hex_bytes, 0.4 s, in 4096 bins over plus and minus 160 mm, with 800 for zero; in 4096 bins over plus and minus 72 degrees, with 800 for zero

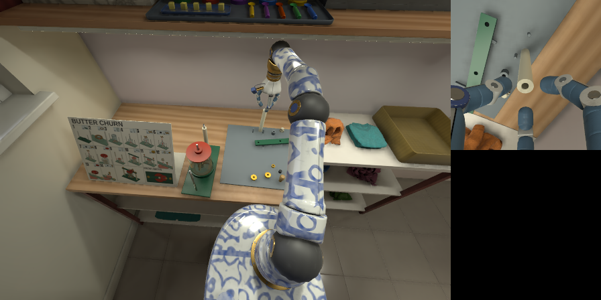R 200 550 659, 0 100 0, 8 0 100, 36, tips 0 -26 146, 23 13 146, -22 13 147. Base. Camera 737, 0 81 58, 100 0 0

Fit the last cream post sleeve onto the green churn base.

8027FE975800800800BF5800800800800800800800800800800800800
